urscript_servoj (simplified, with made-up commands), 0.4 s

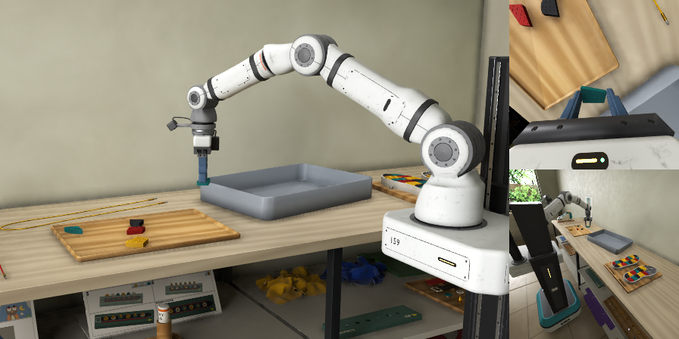R joints 64 56 59 0 65 -37, 371 -632 126, 1 0 -100, -45 -89 0, 47. Torso joints 507. Base. Camera 1103 1013 492, -47 -86 -19, -88 48 1
servoj([1.1172, 0.9712, 1.0339, 0.0057, 1.1319, -0.6532])
rq_move(147)
set_torso([0.507])
set_base([0.000, 0.000, 0.0000])

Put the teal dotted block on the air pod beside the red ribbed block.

servoj([1.1177, 0.9707, 1.0346, 0.0065, 1.1311, -0.6542])
rq_move(156)
set_base([-0.081, 0.000, -0.0001])
